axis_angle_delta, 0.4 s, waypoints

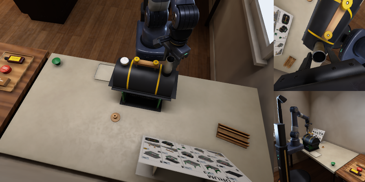R 379 54 1080, 0 0 -100, -82 -57 0, 52. Base. Camera 824 -89 1630, -47 0 -88, -3 100 1

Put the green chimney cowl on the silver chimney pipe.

position: 0.1 -0.4 3.0; rotation: 0.97 0.25 -0.04 0.2
base: 0.0 0.0 0.0
